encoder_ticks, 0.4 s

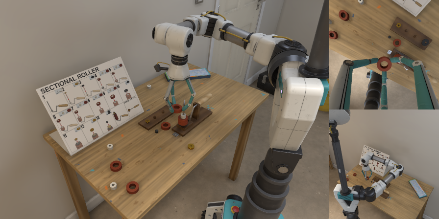R joints 100 39 -83 114 -83 97 11, 425 -69 960, 1 1 -100, -43 -90 -1, 40, tips 0 -26 198, 23 14 199, -23 13 199. Torso joints 285. Base. Camera 240 731 1555, 23 -77 -59, -96 -29 1
3180,2489,1106,3344,1100,3154,2179,40,0,-26,198,23,14,199,-23,13,199,285,0,0,2048

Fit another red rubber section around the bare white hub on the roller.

3204,2604,1142,3385,1145,3202,2115,25,0,-3,191,-7,-4,187,7,-4,187,285,0,0,2048
